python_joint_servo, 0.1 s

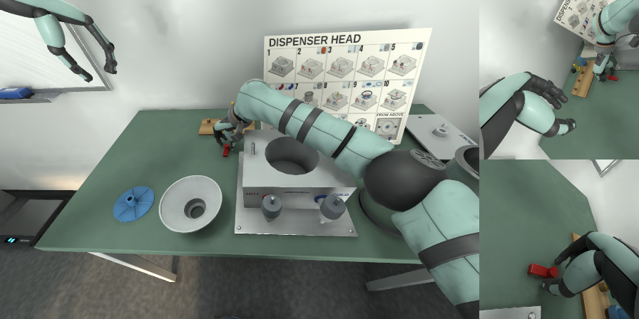R joints 102 17 -60 58 99 -71 15, 635 136 22, 0 0 -100, 44 90 -1, 17, tips 13 19 104, 13 60 105, 5 36 63. L joints 103 94 -41 100 138 -105 47, 529 312 286, 0 0 -100, -91 42 0, 26, tips 12 -20 104, 21 -58 106, 5 -59 106. Torso joints 101. Base. Camera 258 16 392, 65 14 -75, 15 -99 -5
right.servo_j([1.777, 0.304, -1.047, 1.012, 1.722, -1.240, 0.255])
right.gripper.move(0.017)
right.move_thumb(0.013, 0.019, 0.104)
right.move_index(0.013, 0.060, 0.105)
right.move_middle(0.005, 0.036, 0.063)
left.servo_j([1.801, 1.648, -0.724, 1.754, 2.401, -1.839, 0.828])
left.gripper.move(0.026)
left.move_thumb(0.012, -0.020, 0.104)
left.move_index(0.021, -0.058, 0.106)
left.move_middle(0.005, -0.059, 0.106)
torso.move(0.101)
base.move(0.000, 0.000, 0.000)

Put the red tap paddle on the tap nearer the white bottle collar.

right.servo_j([1.774, 0.307, -1.047, 1.018, 1.715, -1.232, 0.250])
right.move_thumb(0.013, 0.020, 0.104)
right.move_index(0.012, 0.059, 0.105)
